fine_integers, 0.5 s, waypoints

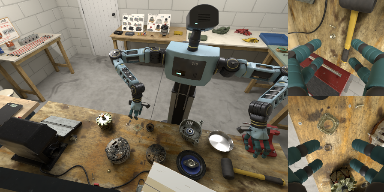R 415 -254 118, 26 -2 -97, 96 8 26, 44, tips 19 -30 114, 19 30 115, -19 30 115, -19 -30 115. L 451 419 201, 47 23 -85, -83 -21 -52, 47, tips 19 32 131, 19 -31 131, -19 -31 131, -19 31 131. Base. Camera 932 42 885, -66 -29 -69, -38 93 -3
41501,-25352,11783,19828,21522,2448,4438,1854,-3027,11418,1857,3031,11454,-1857,3049,11460,-1857,-3042,11467,45072,41860,20101,-20977,15809,-3374,4732,1876,3217,13130,1857,-3135,13068,-1857,-3123,13068,-1857,3146,13102,0,0,0

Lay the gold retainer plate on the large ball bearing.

40056,-22492,10220,18764,23387,1759,4453,1858,-3059,11425,1857,3040,11440,-1857,3057,11427,-1857,-3049,11434,45168,42101,20120,-20919,15798,-3411,4728,1875,3213,13134,1857,-3085,13077,-1857,-3060,13070,-1857,3149,13108,2,-13,0
